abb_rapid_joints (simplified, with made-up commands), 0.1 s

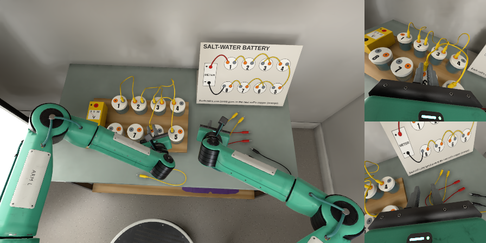R joints 84 37 -104 108 -151 69 91, 682 -143 171, 75 -2 -67, -3 -100 0, 29. L joints 88 14 -122 104 -148 102 134, 620 105 132, 75 46 -47, 52 -85 0, 10. Torso joints 646. Base. Camera 309 -93 1062, 37 8 -93, 23 -97 1
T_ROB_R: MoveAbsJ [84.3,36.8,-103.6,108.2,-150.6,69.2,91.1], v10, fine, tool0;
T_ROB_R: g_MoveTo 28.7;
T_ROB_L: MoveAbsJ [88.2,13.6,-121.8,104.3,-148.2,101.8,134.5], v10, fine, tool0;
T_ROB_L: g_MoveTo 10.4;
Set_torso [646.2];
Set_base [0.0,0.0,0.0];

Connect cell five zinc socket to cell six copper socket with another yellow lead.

T_ROB_L: MoveAbsJ [87.9,13.6,-122.0,104.2,-148.5,101.6,134.6], v20, fine, tool0;
T_ROB_L: g_MoveTo 0.0;
